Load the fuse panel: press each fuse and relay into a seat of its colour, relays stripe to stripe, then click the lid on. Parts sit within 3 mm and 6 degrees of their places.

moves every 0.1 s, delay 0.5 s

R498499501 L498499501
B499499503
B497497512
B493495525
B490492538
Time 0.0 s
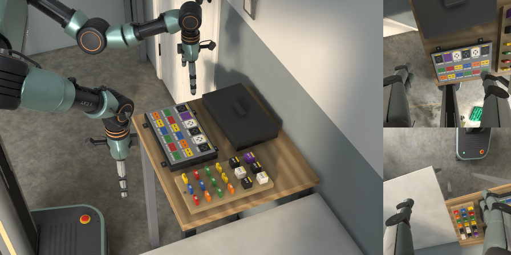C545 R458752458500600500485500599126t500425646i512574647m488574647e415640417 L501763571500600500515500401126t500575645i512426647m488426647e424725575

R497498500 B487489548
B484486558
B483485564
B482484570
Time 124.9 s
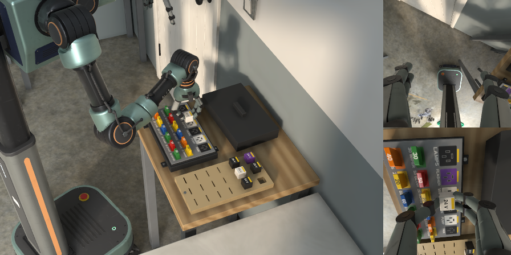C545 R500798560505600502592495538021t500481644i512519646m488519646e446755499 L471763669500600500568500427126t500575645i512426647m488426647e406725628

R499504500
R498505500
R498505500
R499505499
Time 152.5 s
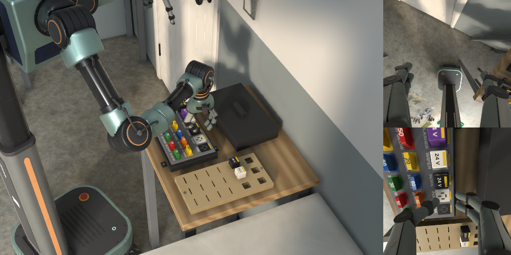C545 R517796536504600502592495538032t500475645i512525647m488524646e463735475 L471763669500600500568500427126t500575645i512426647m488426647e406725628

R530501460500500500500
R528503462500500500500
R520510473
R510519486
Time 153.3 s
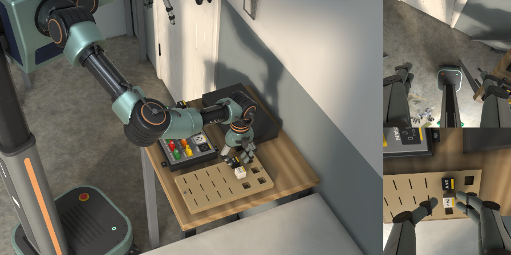C545 R542798505503600502593497538034t500473645i512525647m488525646e474716467 L471763669500600500568500427126t500575645i512426647m488426647e406725628

hold
hold
R498499499t500502500i500498500m500498500
Rt500505500i500495500m500496500
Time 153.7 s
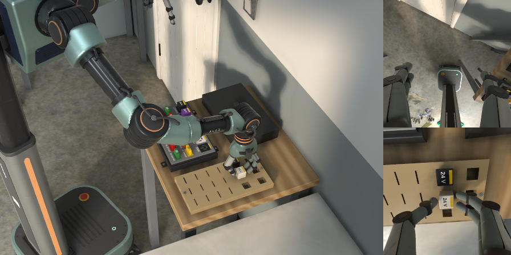C545 R543806504503600501593497538034t500473645i512525647m488525646e472723471 L471763669500600500568500427126t500575645i512426647m488426647e406725628

R499499500
Rt500505500i500495500m500496500
Rt500505500i500495500m500496500
R498498500t500499500i500499500m500496500
R498495500t500509497i500493498m500494498
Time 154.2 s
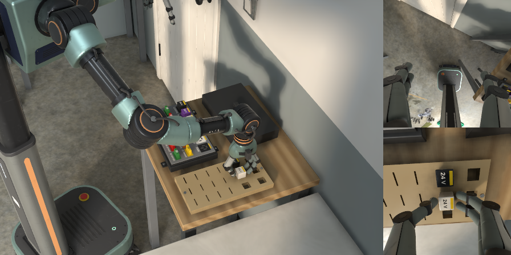C545 R543806504503600501593497538031t500475645i512524647m488523646e472723471 L471763669500600500568500427126t500575645i512426647m488426647e406725628

R498491500t500526488i500480492m500481493
R498481500t500541475i500468484m500470485
R496471502t500542471i500465481m500467482
R486468512t500542472i500464481m500466482
R474472525t500540473m500465482
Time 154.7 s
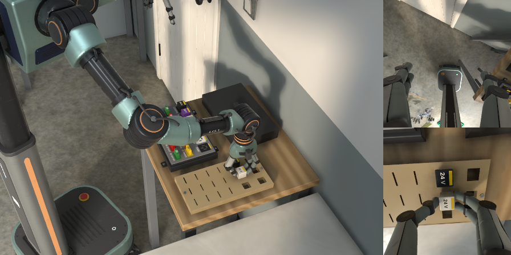C545 R543806504503600501593497538025t500478646i512520647m488520646e472723471 L471763669500600500568500427126t500575645i512426647m488426647e406725628

R465481534
R460491539
R459497539501500499500
R460498540
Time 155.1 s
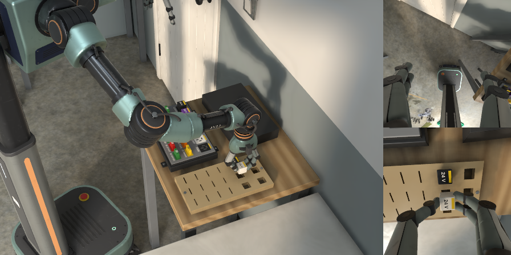C545 R541796506503600501593497538021t500482644i512519646m488520646e474713465 L471763669500600500568500427126t500575645i512426647m488426647e406725628

R461499538
R464500536
R471505529
R478510521
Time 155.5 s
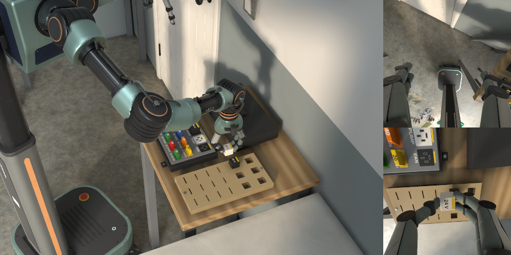C545 R528791520503600501593496538021t500482644i512519646m488519646e474710463 L471763669500600500568500427126t500575645i512426647m488426647e406725628

R487513511
R496513503
R499509499
hold
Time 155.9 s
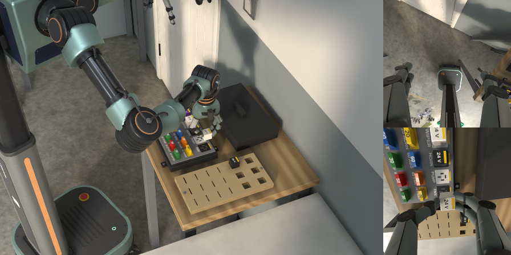C545 R511792537504600502592495538021t500482644i512519646m488519646e465729469 L471763669500600500568500427126t500575645i512426647m488426647e406725628

R498499500500500499500
R498498500
hold
hold
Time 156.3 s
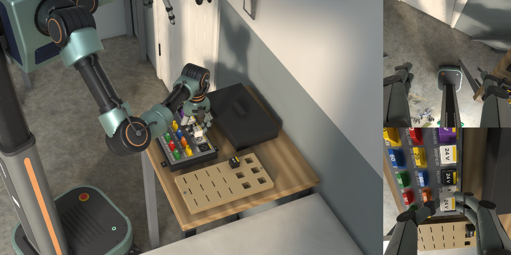C545 R508797540504600502593496538021t500482644i512519646m488519646e459737474 L471763669500600500568500427126t500575645i512426647m488426647e406725628

R501500501
R502502501
R502503502501499499500
R502503502
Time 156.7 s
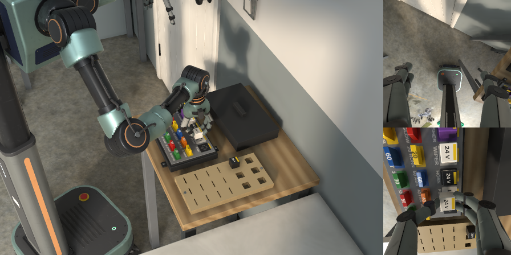C545 R508798540505600502592495538021t500482644i512519646m488519646e459737474 L471763669500600500568500427126t500575645i512426647m488426647e406725628

R500504501
R499504500
R499504499
R498504500
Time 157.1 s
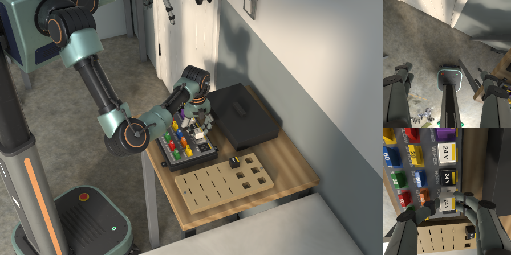C545 R509799541505600502592494538021t500482644i512519646m488519646e458738475 L471763669500600500568500427126t500575645i512426647m488426647e406725628

R498505500t500540474i500463480m500465481
R498507499
R498508499
R498509499
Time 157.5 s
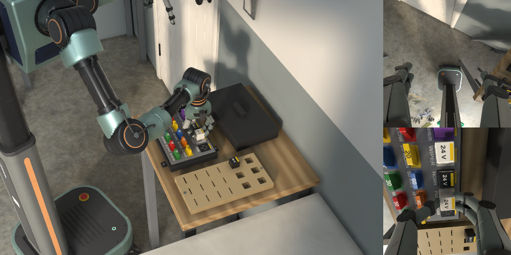C545 R510801541506600503592494539021t500482644i512519646m488519646e458740476 L471763669500600500568500427126t500575645i512426647m488426647e406725628

R498511499
R498512498t500540473i500464481m500466483
R498514498
hold
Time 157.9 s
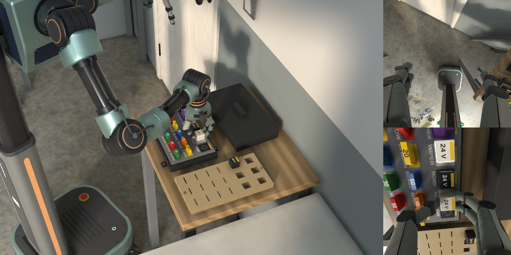C545 R510802541506600503592493539021t500482644i512519646m488519646e457741477 L471763669500600500568500427126t500575645i512426647m488426647e406725628

hold
hold
R498506499t500535479i500468485m500470486
R499503499t500516494i500486496m500486496
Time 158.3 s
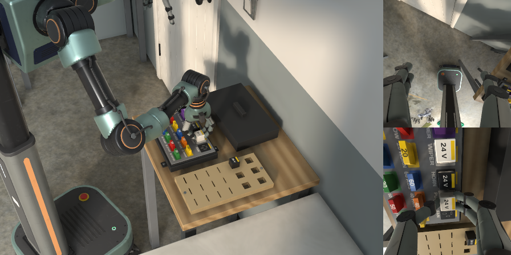C545 R510803541506600503592493539020t500482644i512520646m488520645e456741477 L471763669500600500568500427126t500575645i512426647m488426647e406725628

R499501500t500499500i500500501m500500501
R499499500t500498500i500502500m500502500
R498496500t500498500i500503500m500503500
R499492499
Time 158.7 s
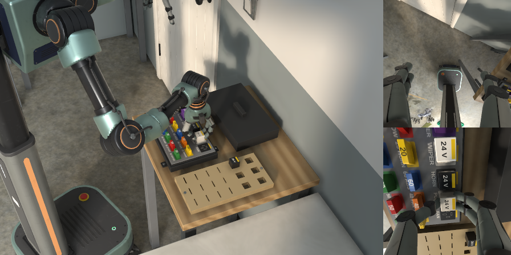C545 R509803541506600503592493539021t500482643i512520646m488520646e456741477 L471763669500600500568500427126t500575645i512426647m488426647e406725628

R501483498i500502500m500502500
R505477493m500501500
R519484481500500501500t500500499
R532494469t500498500i500502500m500501500
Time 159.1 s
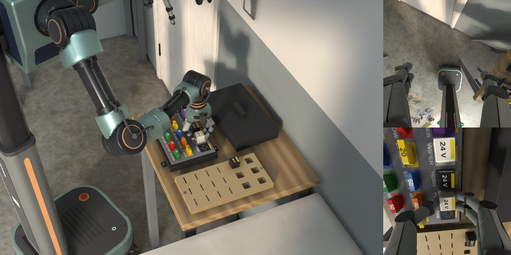C545 R510803541505600503592494538026t500479644i512522647m488522646e457741477 L471763669500600500568500427126t500575645i512426647m488426647e406725628

R540498463499501501500t500497501
R540499463499501501500t500496502
R538500465
R534503468499500501500m500501501
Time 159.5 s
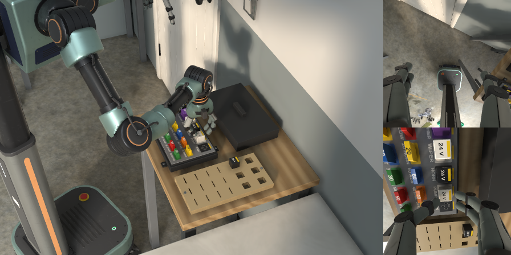C545 R516796535505600503592495539028t500478644i512524647m488524646e463732472 L471763669500600500568500427126t500575645i512426647m488426647e406725628

R523511477
R512520487m500501500
R504521495
R500516499
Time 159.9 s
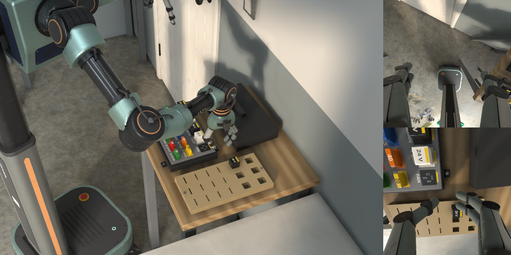C545 R531796521503600502593497538033t500475645i512525647m488524646e471721468 L471763669500600500568500427126t500575645i512426647m488426647e406725628

R498508500
hold
hold
hold
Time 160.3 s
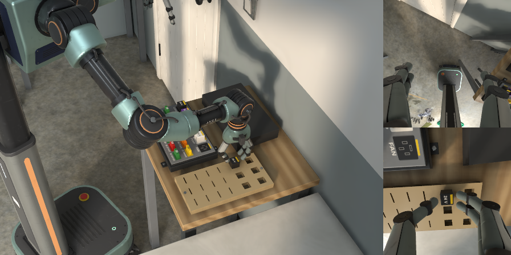C545 R539804515502600501593498538034t500474646i512525647m488525646e471727473 L471763669500600500568500427126t500575645i512426647m488426647e406725628

R499499500t500504500i500495500m500496500
R499500500t500505500
Rt500505500i500495500m500496500
Rt500505500i500495500m500496500
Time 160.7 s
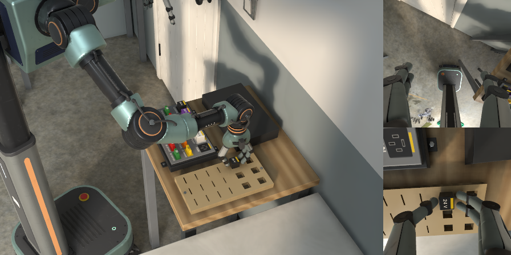C545 R539806515502600501593498538034t500474646i512525647m488526646e471728474 L471763669500600500568500427126t500575645i512426647m488426647e406725628

Rt500501500i500499500m500496500
R498497500m500501500
R498495500t500518493i500486495m500488496
R499491500t500534481i500473488m500475489
R499483499t500543470i500464481m500465482
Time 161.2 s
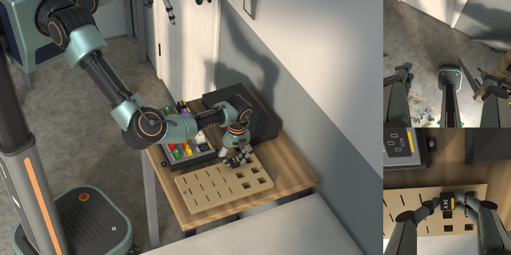C545 R539806515502600501593498538026t500478646i512521647m488522646e470729474 L471763669500600500568500427126t500575645i512426647m488426647e406725628

R496475500t500541472
R487469506i500463481m500465482
R475470514501500499500t500539474
R464480520
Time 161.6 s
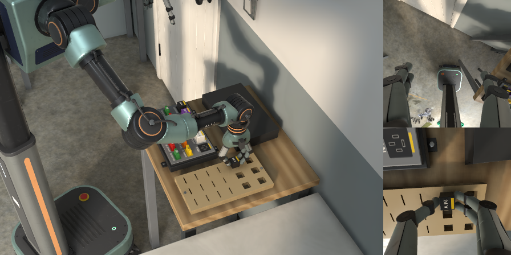C545 R539805515502600501593498538023t500480645i512520647m488521646e471728474 L471763669500600500568500427126t500575645i512426647m488426647e406725628

R458491523
R459496524501500499500
R463499522
R471505516
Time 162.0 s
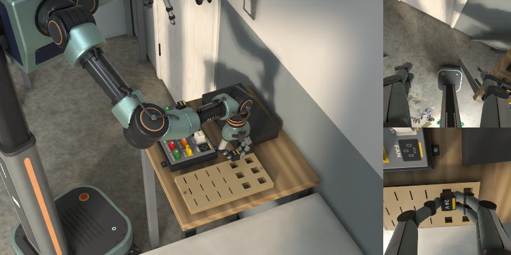C545 R536795517503600501593497538021t500482644i512520646m488521646e473715466 L471763669500600500568500427126t500575645i512426647m488426647e406725628

R480511510
R489513505
R495512502
R498507500
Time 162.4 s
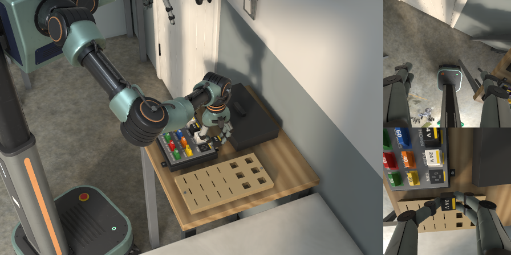C545 R519791527505600502592495538021t500482644i512520646m488521646e472712462 L471763669500600500568500427126t500575645i512426647m488426647e406725628

hold
hold
hold
R499499500
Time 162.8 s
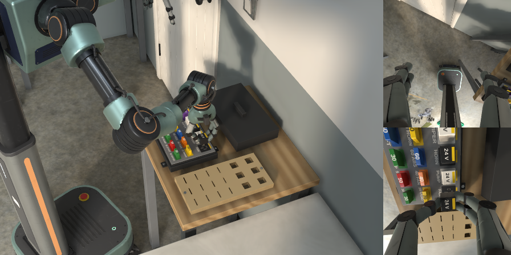C545 R512797531504600502592495538021t500482644i512520646m488521646e466722464 L471763669500600500568500427126t500575645i512426647m488426647e406725628

R501501500500501499500
R502503501
R502503501500501499500
R501503501
R499504500
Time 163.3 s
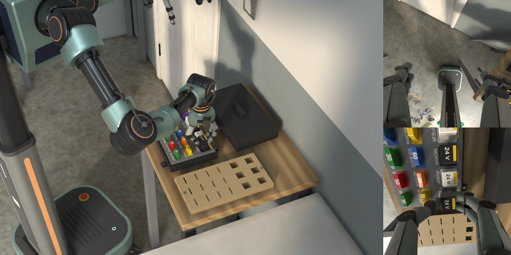C545 R512798531504600502592495538021t500482644i512520646m488521646e465723465 L471763669500600500568500427126t500575645i512426647m488426647e406725628

R498504500
R498504500
R498504500
R498505499
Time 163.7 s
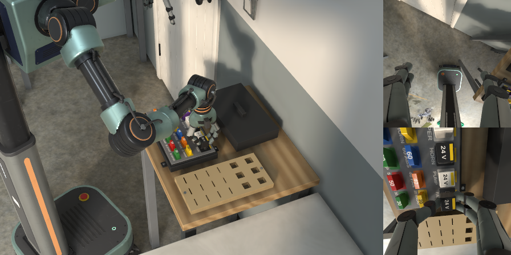C545 R513800531505600502593494537021t500482644i512520646m488521646e464727466 L471763669500600500568500427126t500575645i512426647m488426647e406725628

R498507499
R498509499
R498509499
R498511498
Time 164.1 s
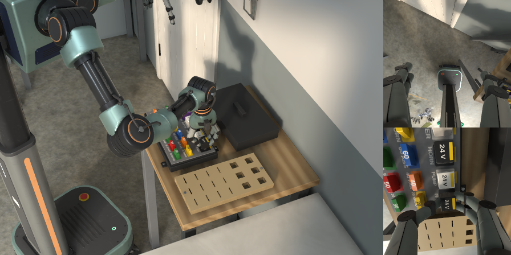C545 R513801531506600502593494537021t500483644i512520646m488521646e462729467 L471763669500600500568500427126t500575645i512426647m488426647e406725628

R498513498
R498513498
hold
hold
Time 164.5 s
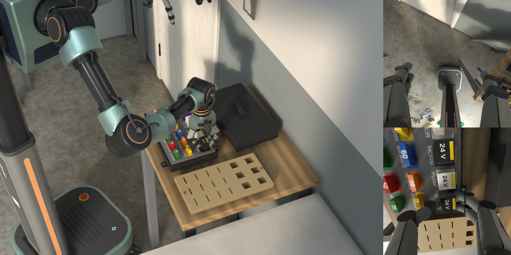C545 R513802531507600502593493537020t500483644i512520646m488521646e461730468 L471763669500600500568500427126t500575645i512426647m488426647e406725628

R498506499t500526487i500477491m500478492
R498502499t500505498i500495499m500496499
R499501500t500499500i500501500m500501500
R499499500t500498500i500502500m500502500
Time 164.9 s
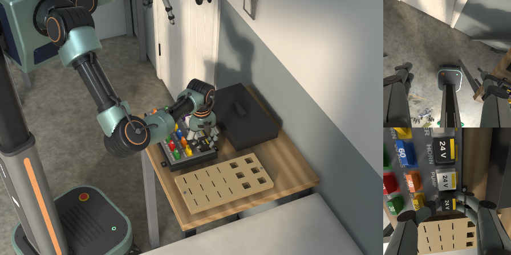C545 R513803531507600502593493537020t500483643i512520646m488521646e461731468 L471763669500600500568500427126t500575645i512426647m488426647e406725628

R498496500t500497500i500503500m500503500
R498491500i500503500m500503500
R499481501
R501474503t500498500i500502500m500501500
R512479516t500497501
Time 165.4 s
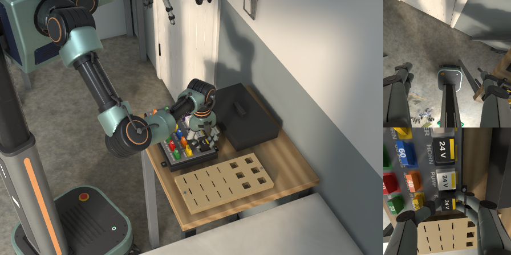C545 R513803531506600502593494537025t500480644i512522647m488522646e461731468 L471763669500600500568500427126t500575645i512426647m488426647e406725628

R524489530500499501500t500496501
R529496539500498502500
R531498542499498502500
R531499542499498501500t500498501
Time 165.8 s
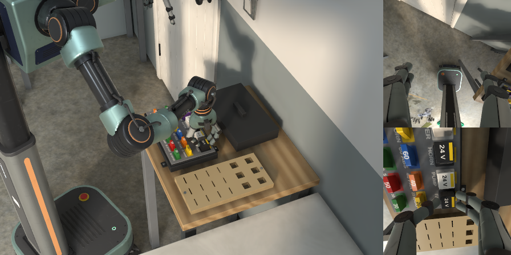C545 R514797532506600502593494537030t500478644i512525647m488525646e465725466 L471763669500600500568500427126t500575645i512426647m488426647e406725628

R530499541499498501500m500501501
R529499538
R528498537499498500500
R524498534499498500500
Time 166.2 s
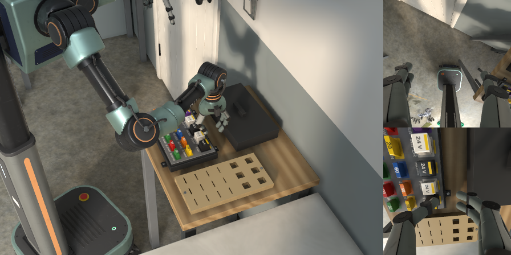C545 R524794544503600503592496538034t500474645i512526647m488525646e467742490 L471763669500600500568500427126t500575645i512426647m488426647e406725628

R520499529
R515501521500499500500
R510502513
R504501506
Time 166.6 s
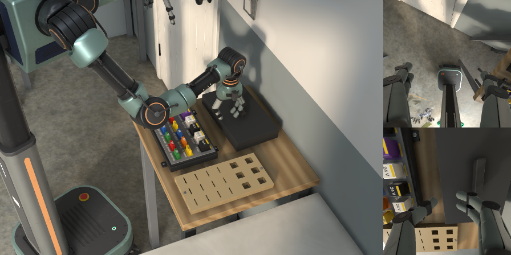C545 R539794564501600501591499541036t500473646i512526647m488526647e474744518 L471763669500600500568500427126t500575645i512426647m488426647e406725628

R500499501500500499500
hold
hold
hold
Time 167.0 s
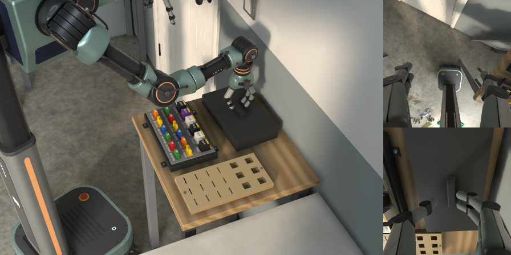C545 R546795573499600500591501543036t500473646i512526647m488526647e479738531 L471763669500600500568500427126t500575645i512426647m488426647e406726628

hold
R498504500t500505500i500495500m500494500
R498508500
R498509500t500505500i500495500m500494500
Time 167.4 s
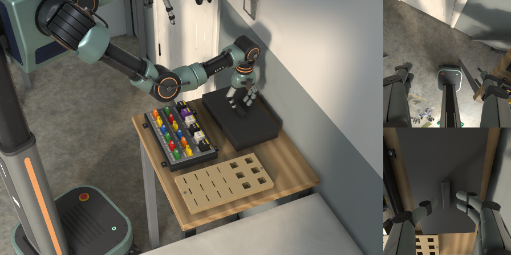C545 R547795574500600500590500543036t500473646i512526647m488526647e479738532 L471763669500600500568500427126t500575645i512426647m488426647e406726628

R498508501t500505500i500495500m500494500
R498506501t500505500i500495500m500494500
R498503500t500505500i500495500m500494500
R498501500t500505500i500495500m500494500
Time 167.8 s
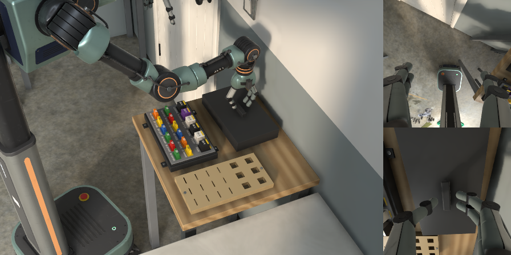C545 R547797574500600500591500543030t500476646i512523647m488523647e478738532 L471763669500600500568500427126t500575645i512426647m488426647e406725628

R498501500t500500499i500495500m500494500
Rt500499500i500495500m500498500
Ri500497500m500499499
R498500500t500519493i500488495m500486494
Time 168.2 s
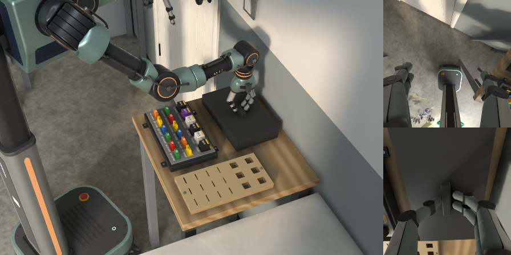C545 R547800574500600500590500543019t500481646i512517647m488516647e478738533 L471763669500600500568500427126t500575645i512426647m488426647e406725628

Rt500535481i500476488m500474487
Rt500544468i500467480m500465479
Rt500542469
R499499500i500467480m500465479
Rt500541471
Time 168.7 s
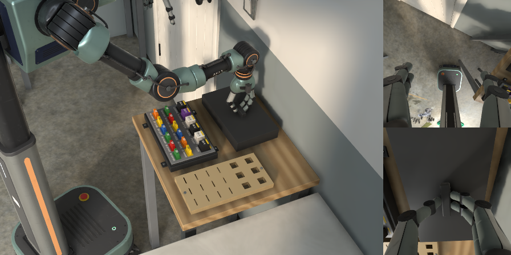C545 R547801574500600500590500543016t500481646i512513647m488513647e478738533 L471763669500600500568500427126t500575645i512426647m488426647e406725628

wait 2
R498498500
R498496500
R498488500
R497478499
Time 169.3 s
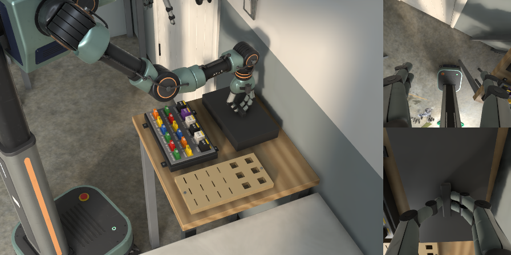C545 R547801574500600500590500543011t500485645i512513646m488513646e478739533 L471763669500600500568500427126t500575645i512426647m488426647e406725628

R492466497500501500500
R484461493
R472466488
R461477483499501500500
R454486480
R452493480500501501500
